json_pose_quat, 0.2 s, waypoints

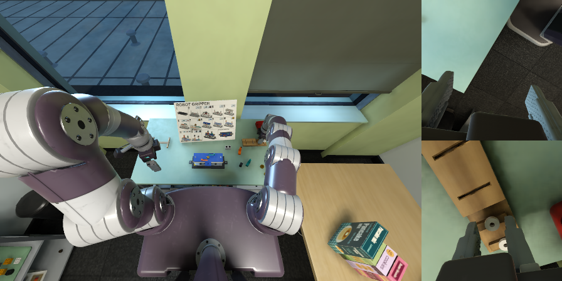R 568 -364 42, 0 0 -100, 97 -22 0, 33. L 275 244 349, 0 0 -100, -94 -33 0, 94. Base. Head 0 58. Camera 12 -1 916, 53 0 -85, 0 -100 0
{"right": {"position": [0.568, -0.364, 0.042], "rotation": [0.002, -0.782, -0.623, 0.000], "gripper": 0.033}, "left": {"position": [0.275, 0.244, 0.349], "rotation": [0.001, 0.817, -0.577, -0.002], "gripper": 0.094}, "base": [0.000, 0.000, 0.000], "head": [0.001, 1.007]}

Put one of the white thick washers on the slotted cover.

{"right": {"position": [0.568, -0.364, 0.029], "rotation": [0.001, -0.782, -0.623, 0.000]}}
